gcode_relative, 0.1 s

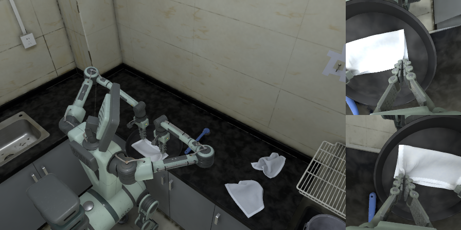R 430 -87 764, 1 0 -100, 4 100 0, 3. L 435 86 764, 0 1 -100, 4 100 1, 1. Camera -326 -827 2027, 56 48 -68, 65 -76 -1

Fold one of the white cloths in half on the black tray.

T1 G91 G1 X1.5 Y-0.1 Z-1.2 A0.0 B0.0 C0.0 S22.0
T2 G91 G1 X1.0 Y0.9 Z-1.3 A0.0 B0.0 C0.0 S22.0
